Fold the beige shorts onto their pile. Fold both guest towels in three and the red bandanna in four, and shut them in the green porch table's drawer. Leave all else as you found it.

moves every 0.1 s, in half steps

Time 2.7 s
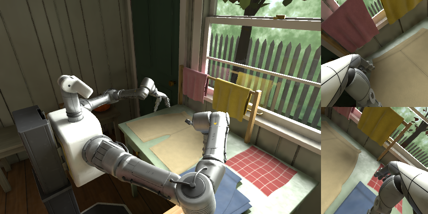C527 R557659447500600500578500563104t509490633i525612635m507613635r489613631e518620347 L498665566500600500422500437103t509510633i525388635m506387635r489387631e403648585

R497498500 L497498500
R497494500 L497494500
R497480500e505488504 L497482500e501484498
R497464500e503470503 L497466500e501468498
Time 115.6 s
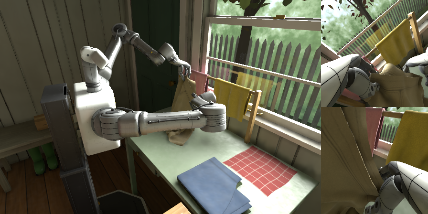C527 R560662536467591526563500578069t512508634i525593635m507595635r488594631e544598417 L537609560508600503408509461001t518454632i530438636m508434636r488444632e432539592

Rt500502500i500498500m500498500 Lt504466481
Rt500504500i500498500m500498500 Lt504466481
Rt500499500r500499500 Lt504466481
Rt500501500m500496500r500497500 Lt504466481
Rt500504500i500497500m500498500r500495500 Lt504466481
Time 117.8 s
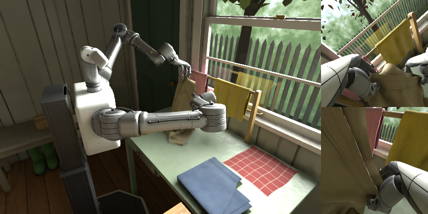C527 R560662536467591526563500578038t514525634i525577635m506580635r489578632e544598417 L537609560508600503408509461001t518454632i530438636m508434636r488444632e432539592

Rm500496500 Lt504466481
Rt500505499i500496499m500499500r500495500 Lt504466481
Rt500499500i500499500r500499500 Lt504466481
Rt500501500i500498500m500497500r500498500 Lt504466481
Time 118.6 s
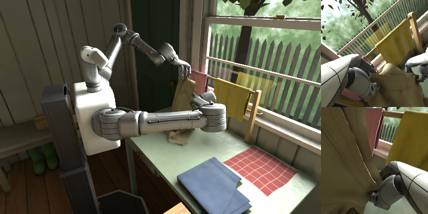C527 R560662536467591526563500578003t518546629i524562633m506569633r489570631e544598417 L537609560508600503408509461001t518454632i530438636m508434636r488444632e432539592

Rt501520491i499487495m500492498r500496500 Lt504466481
Rt501518491i499486495m500495499r500496500 Lt504466481
Rt501519490i498484494m500495499r500496500 Lt504466481
Rt501519491i498483494m500495499r500496500 Lt504466481
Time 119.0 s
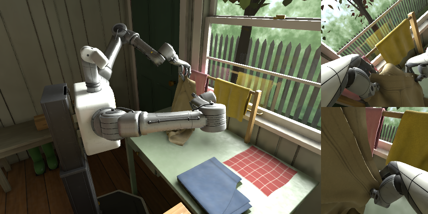C527 R560662536467591526563500578000t519549629i525563633m506563632r489565631e544598417 L537609560508600503408509461001t518454632i530438636m508434636r488444632e432539591

Rt502521489i497482493m500494498r500496500 Lt504466481
Rt502524488i497480492m499493498 Lt504466481
Rt502524487i497479492m499492498r500498500 Lt504466481
Rt502525486i498478491r500498500 Lt504466481
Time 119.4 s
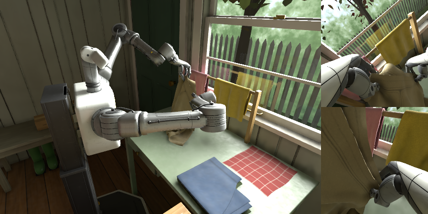C527 R560662536467591526563500578000t519549630i524563635m506560633r489561631e544598416 L537609560508600503408509461001t518454632i530438636m508434636r488444632e432539592

Rt503526486i497477491m500492497r500497500 Lt504466481
Rt503527485 Lt504466481
Rt503527485m500491496r500498500 Lt504466481
Rt503527485r500498500 Lt504466481
Rt503527485i491479490m500490496 Lt504466481
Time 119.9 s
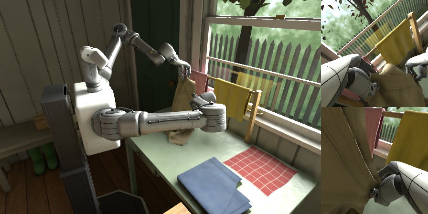C527 R560662536467591526563500578000t519551630i530560635m506560634r489557631e544598416 L537609560508600503408509461001t518454632i530438636m508434636r488444632e432539592

Rt503527485 Lt504466481
Rt503527485r500499500 Lt504466481
Rt503527484i492477489m500489495r500499500 Lt504466481
Rt503527484 Lt504466481
Rt503527484i492476489r500499500 Lt504466481
Rt503528484 Lt504466481
Rt503528484 Lt504466481
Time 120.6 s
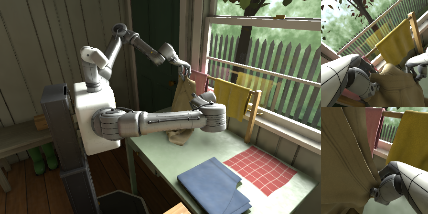C527 R560662536467591526563500578000t519551630i527562636m506560634r489555631e544598417 L537609560508600503408509461001t518454632i530438636m508434636r488444632e432539592

Rt503528484 Lt504466481
Rt503528484i493474488r500499500 Lt504466481
Rt503528483m499488495 Lt504466481
Rt503528483 Lt504466481
R498494496500502500500t503529483 Lt504466481
R499480489501504496500t503529483 L494496498500502497500t504466481
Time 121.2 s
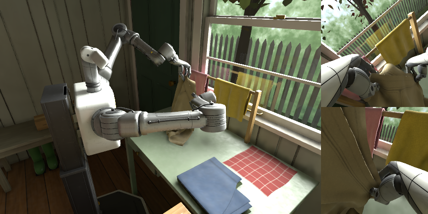C527 R560661536467591527563500578000t519551631i528562636m505559635r489554631e544597416 L537609560508600503408509461001t518454632i530438636m508434636r488444632e432539592

R498464480501504490500t503529483 L493496496502502494500t504466481
R498450475500504487500t503529483 L491494495502502494500t504466481
R499440470500504487500t503529483m501489494r500499500 L491494495502504494500t504466481
R500432466502504488500t503529483 L490494497502504494500t504466481
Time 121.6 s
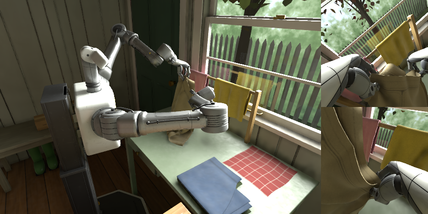C527 R560652531476593528565494575000t519552631i528562636m505559635r489554631e544593410 L536608560512599505408513463001t518454632i530438636m508434636r488444632e430540593

R500426463502504488500t503529483 L490496497501504496500t504466481
R501422462499504489500t503529483i492473488e488452464 L488494495501504496500t504466481
R502418460499504489500t503529483e485446464 L488494495502502494500t504466481
R501416459501502490500t503529483e482448462 L487494497502502494500t504466481
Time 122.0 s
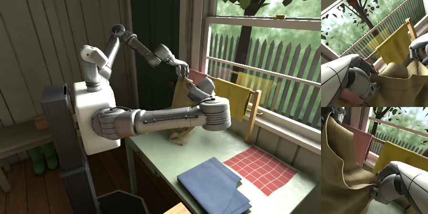C527 R561638524484594529567488573000t519551631i528562637m506559635r489553631e541584401 L534608559515599506408516465001t518454632i530438636m508434637r488444632e428541595

R501418459502502488500t503530482m499488494e480452462 L488496495502504494500t504466481
R501420462500504487500t503530482 L490494497502504494500t504466481
R500424463499504489500t503530482 L490494497501504496500t504466481
R500432466499504489500t503530482 L490494497499502494500t504466481
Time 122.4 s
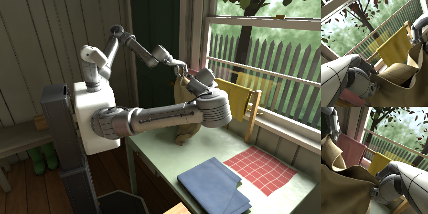C527 R562620516494595530567482572000t519551631i528562637m505558635r489553631e536574392 L532607559520598507408521468001t518454632i530438636m508434637r488444632e425542597

R500440469499504489500t503530482 L490496497501502493500t504466481
R499448473502504488500t503530482 L491496498502504494500t504466481
R498458480501504490500t503530482 L494496498502504494500t504466481
R499476489499502494500t503530482 Lt504466481
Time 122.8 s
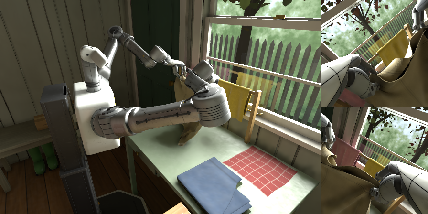C527 R563608509504595531568475569000t519551631i528562637m505558635r489553631e533570387 L531606558525597508408526470001t518454632i530438636m508434637r488444632e423544598

Rt503530482 Lt504466481
Rt503530482 L497500500t504466481
Rt503530482 Lt504466481
Rt503530482 Lt504466481
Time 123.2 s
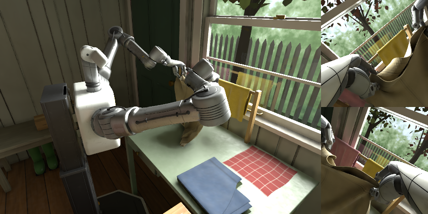C527 R563607509504595530568475569000t519551631i528562637m505558635r489553631e533569387 L531607558525597508408526470001t518454632i530438636m508434637r488444632e423544599

Rt503530482 Lt504466481
Rt503530482 Lt504466481
R498492499t503530482 L498492499t504466481
R498482499t503530482e500482503 L498480499t504466481e505480497
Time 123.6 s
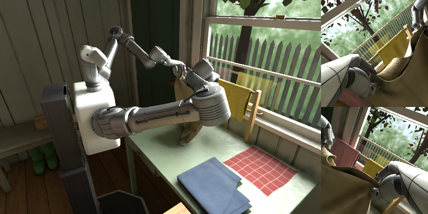C527 R563606509504595530568475569000t519551631i528562637m505558635r489553631e533569387 L531606558525597508408526470001t518454632i530438636m508434637r488444632e423544599

R496466499t503530482e500466503 L496466499t504466481e505464497
R496452499t503530482e500458503 L494452498t504466481e504456498
R497444497t503530482e500454503 L496444499t504466481e503454497
R497446497t503530482e500454503 L498446499t504466481e504454498
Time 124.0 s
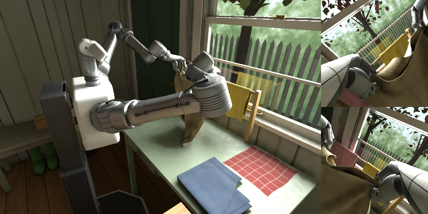C527 R563597509504595530568475569000t519551631i528562637m505558635r489553631e532560387 L531597558525597508408526470001t518454632i530438636m508434637r488444632e423535598

R498450499t503530482e502456504 L498450499t504466481e507456498
R498454499t503530482e502458504 L498454499t504466481e506458499
R498456499t503530482e502460504 L497456500t504466481e506458499
R496454499t503530482e502458504 L496454499t504466481e506458499
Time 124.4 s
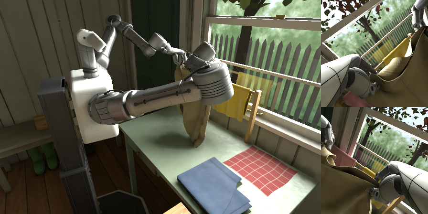C527 R563587509504595530568475569000t519551631i528562637m505558635r489553631e532550387 L531587559525597508408526470001t518454632i530438636m508434637r488444632e423525598

R496454499t503530482e502458504 L496454499t504466481e506458499
R497454497t503530482e502460504 L497456497t504466481e507458498
R498460499t503530482e503462503 L498460499t504466481e508460499
R498472499t503530482e505468504 L498470499t504466481e512466502
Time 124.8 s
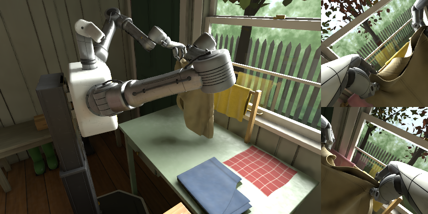C527 R563579509505595530568475569000t519551631i528562637m505558635r489553631e532541387 L531579558525597508408526470001t518454632i530438636m508434637r488444632e423516598

R498486499t503530482 Lt504466481
Rt503530482 Lt504466481
Rt503530482 Lt504466481
Rt504530482 Lt504466481
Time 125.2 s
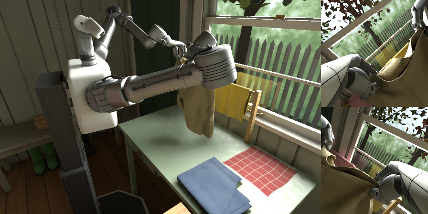C527 R563577509504595530568475569000t519551631i528562637m505558635r489553631e533539387 L531577558525597508408526470001t518454632i530438636m508434637r488444632e423513598

Rt503530482 Lt504466481
Rt503530482 Lt504466481
Rt503530482 Lt504466481
R493490499501502496500t504530482 L497502497t504466481
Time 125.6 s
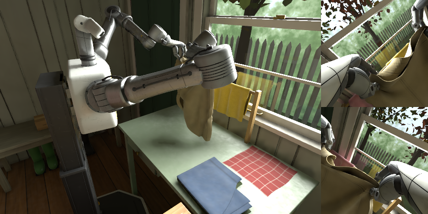C527 R563577509504595530568475569000t519551631i528562637m505558635r489553631e533539387 L531577558525597508408526470001t518454632i530438636m508434637r488444632e423513598

R490478502502504491500t504530482 L497510495502500501500t504466481
R487468503502506488500t503530482 L496518492t504466481
R485462503499506489500t503530482 L496522489t504466481
R483460504499506489500t503530482 L496524489t504466481
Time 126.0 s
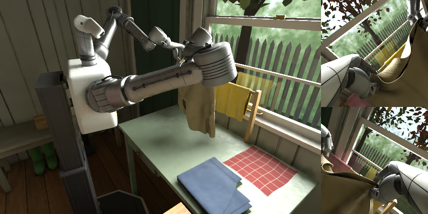C527 R562571510513594530568469566000t519551631i528562637m505558635r489553631e532537387 L531581557524597508408526470001t518454632i530438636m508434637r488444632e426514598

R485464503502506488500t503530482 L498522490t504466481
R487474503502504491500t503530482 L498514493t503471485i491521491m498516493r500500499
R492484501t503530482 L498506496t501487495i493512495m498511496r500497499
R491492498t503530482 Lt499506501i497501499m499503498r500492500
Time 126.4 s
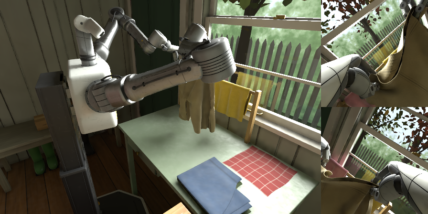C527 R560566511519593531568465564000t519551631i528562637m505558635r489553631e532535389 L531584556524597508408526470002t518454633i526436636m506435637r488443631e428516599

R491494498500502500500t503530482 L497500500t499506502i499503499m500503499r500495500
R493492499t503530482 L496500499t498509501i498499499m501500498r500494500
R492492501t503530482 L496500499t499505501i498500499m501500499r500498500
R492494501t503530482 Lt499506500i499496499m501496499r500496500
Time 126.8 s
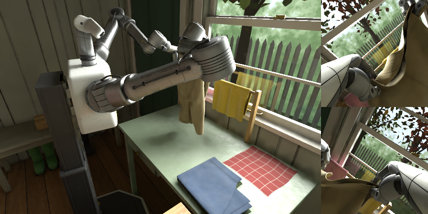C527 R559565511520593530569465563000t519551631i528562637m505558635r489553631e532534389 L531585556524597508408526470012t516465634i524436635m507436635r488436631e428516599

R491494498t503530482 L498500499i500498500m500498500r500498500
R493492496501500498500t503530482 Li501496501m500496501r500495500
R494492498t504530482 Lt500499500m499498501r500497500
R493492499t504530482 L489494507497502500500t500502500i500495500m500495500r500495500
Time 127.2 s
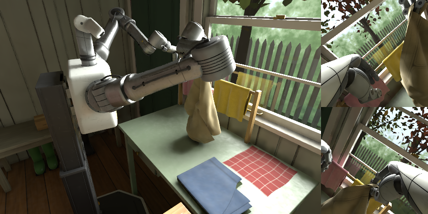C527 R558564511520593531569464563000t519551631i528562637m505558635r489553631e531534389 L531585556524597508408526470019t515468634i525433635m507433635r488432631e428516599

R492492501500502500500t504530482 L477486518492506501500t500499500i500499500m500499500r501500500
R490492499t504530482 L467478530487508500500t500503500i500497500m500497500r500497500
R489492501t504530482 L461474538486508501500t500501500i500501500m499500500r500499500e430512522
R492494501501500498500t504530482 L458476538486508501500t499504500i500497500m500496500r500496500e429512519
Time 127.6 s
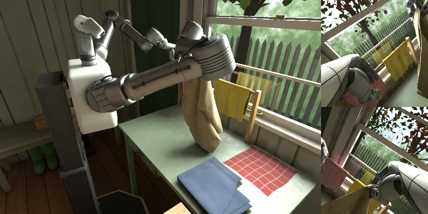C527 R557563511520593530569464563000t519551631i528562637m505558635r489553631e531533389 L525582561524597499406523473024t515470634i525429635m506429635r489428631e416519604

R494494498t504530482 L459478536486508501500t500500499i500500499m501500500r500501500e431518518
R495496496t504530482 L462496533489506501500t500503500i500496500m500497500r500497500e441524518
R494494498t504530482 L462518530492504501500t500501500i500499500m499500500r500499500
R494494498500502500500t504530482 L462536530493504502500t499504500i500496500m500496500r500496500
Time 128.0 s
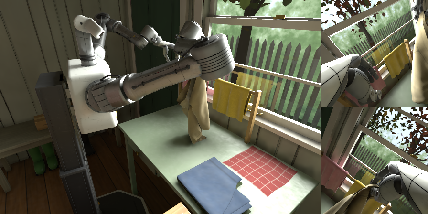C527 R556563511521593531569464562000t519551631i528562637m505558635r489553631e531533389 L517581568523597490405520476029t515472634i525427635m506427635r489426631e401524608

R494494498t504530482 L460546532493504502500t500501500i500499500m500499500r500499500
R493494499t504530482 L459552531493504502500t499503500i500496500m500496500r500497500
R494494498501500498500t503530482 L457558527493504502500t500501500i500499500m500499500r500499500
R495496496t503530482 L457564527493504502500t499504500i500496500m500496500r500496500
